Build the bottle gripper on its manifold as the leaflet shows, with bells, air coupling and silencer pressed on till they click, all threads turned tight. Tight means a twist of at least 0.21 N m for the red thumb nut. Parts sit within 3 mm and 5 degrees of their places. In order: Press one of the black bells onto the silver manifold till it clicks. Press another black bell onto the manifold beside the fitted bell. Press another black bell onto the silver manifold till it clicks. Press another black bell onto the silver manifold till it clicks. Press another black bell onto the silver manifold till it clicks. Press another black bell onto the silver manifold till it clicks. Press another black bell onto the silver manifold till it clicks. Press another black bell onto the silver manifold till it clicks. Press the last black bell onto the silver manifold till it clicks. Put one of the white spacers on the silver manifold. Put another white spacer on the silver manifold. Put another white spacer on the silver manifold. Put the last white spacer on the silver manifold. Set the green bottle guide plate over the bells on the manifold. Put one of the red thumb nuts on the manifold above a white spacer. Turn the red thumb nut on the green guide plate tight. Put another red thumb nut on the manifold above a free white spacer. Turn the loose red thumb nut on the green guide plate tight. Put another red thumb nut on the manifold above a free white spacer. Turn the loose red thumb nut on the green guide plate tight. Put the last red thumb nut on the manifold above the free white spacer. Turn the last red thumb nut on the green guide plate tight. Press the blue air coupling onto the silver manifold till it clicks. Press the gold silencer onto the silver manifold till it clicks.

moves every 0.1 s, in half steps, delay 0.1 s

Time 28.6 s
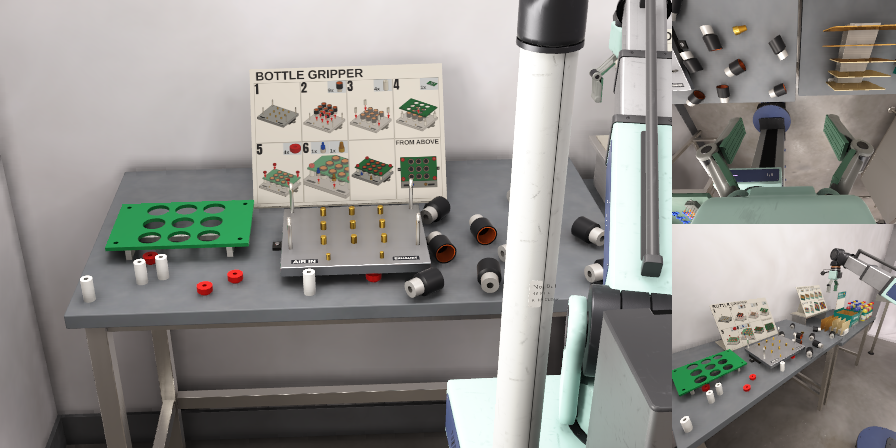C529 R625652626500600500600500502096e619605604

hold
R500494500
R500482500e500482500
R500464500e500464500
R500446500e498446501
R500436500e498436501
R500436500e500436500
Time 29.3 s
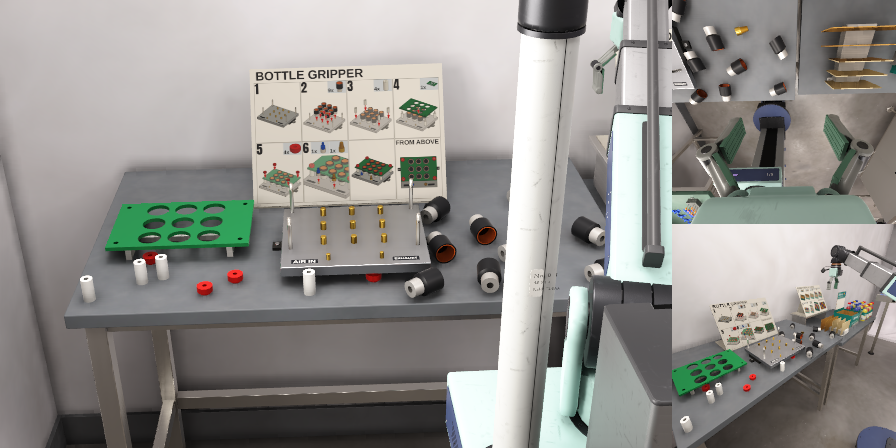C529 R625646626500600500600500502096e619600604

R500442500e500442500
R500448500e500448500
R500454500e500454500
R500468500e500466500
hold
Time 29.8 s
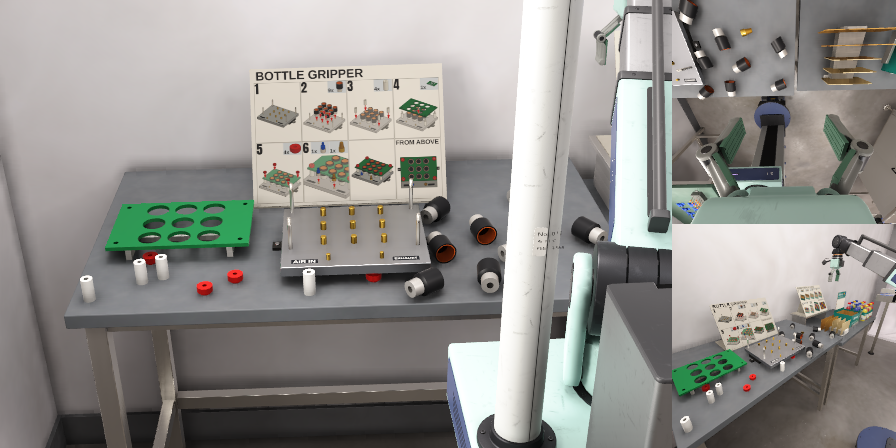C529 R625634626500600500600500502096e619588604

R500496500
hold
hold
R488516505504500502500
R474538510508498501494
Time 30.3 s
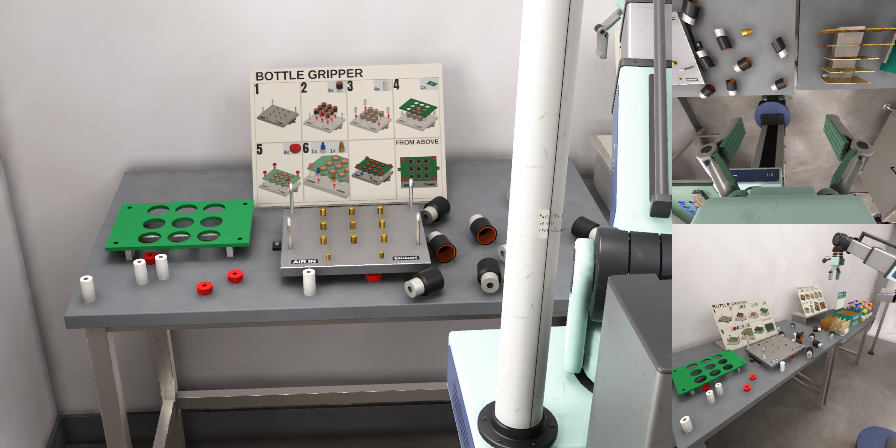C529 R625632626500600500600500502096e619585604

R455568518513496502500
R440590523518494503491
R433604527522494504500
R429606528522494504496
R427606526522494504500
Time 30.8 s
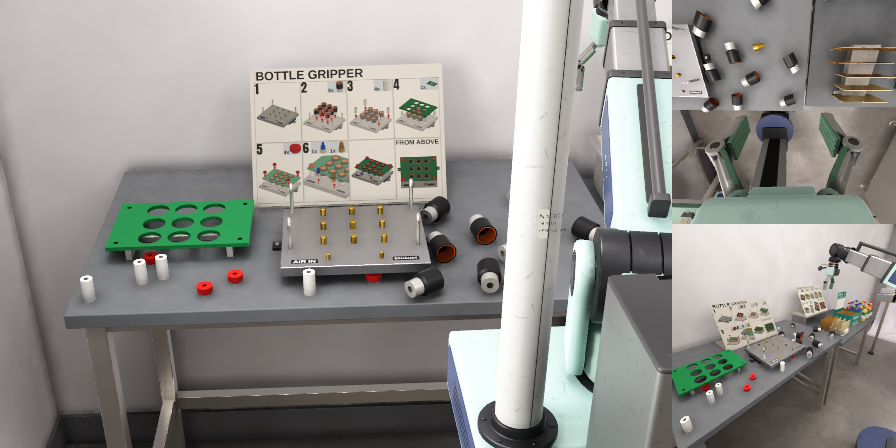C529 R614649631498599511600501506084e612598602

R429606528524494503497
R429608528524494503500
R429608528524494503496
R429608528524494503500
R427608526524494503496
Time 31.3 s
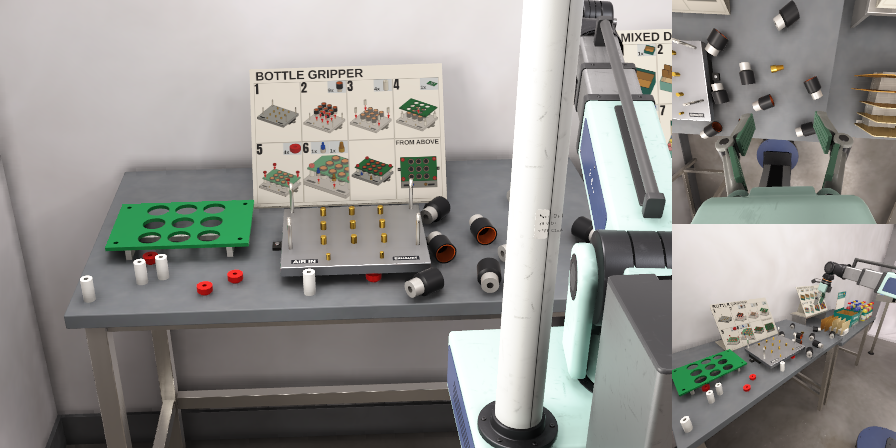C529 R598672637495596527599502510075e600620597

R427606526524494503500
R429606528524494503497
R429608528524494503500
R429608528524496503496
R429608528523496502500
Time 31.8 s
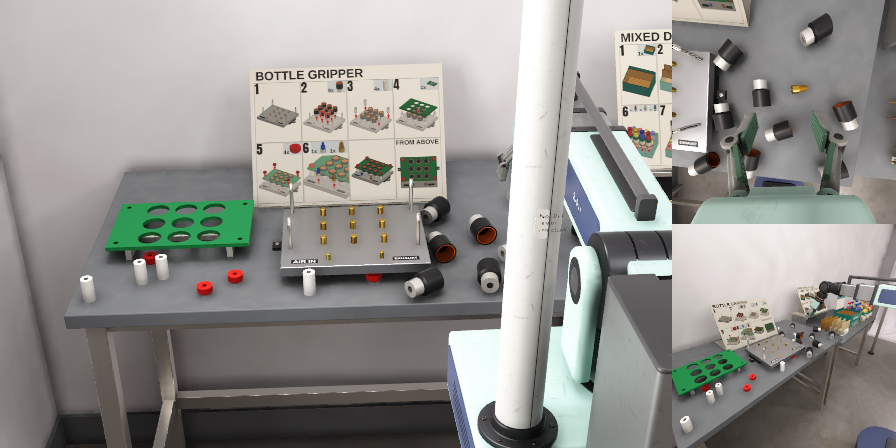C529 R583696643492590543599502515065e589643594

R430604526523496502500
R440588523520494501500
R455568515515496502500
R474540510
R488520505
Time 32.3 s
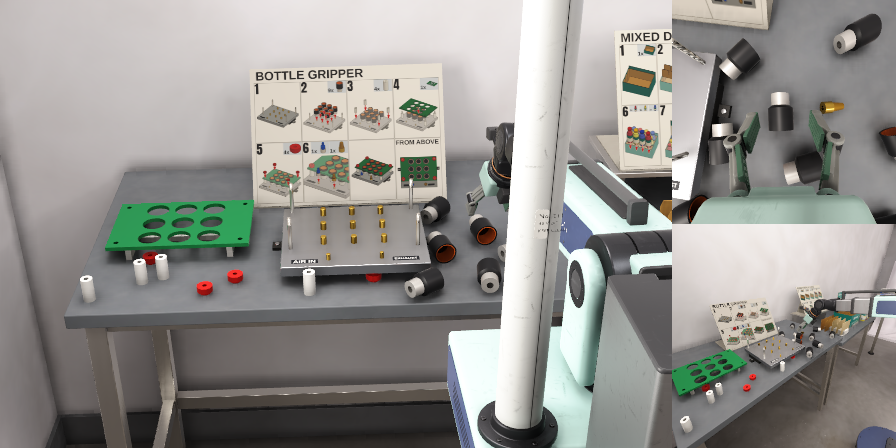C529 R570715648490583556598500518064e578663592

hold
hold
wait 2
R500500500502500499500
hold
hold
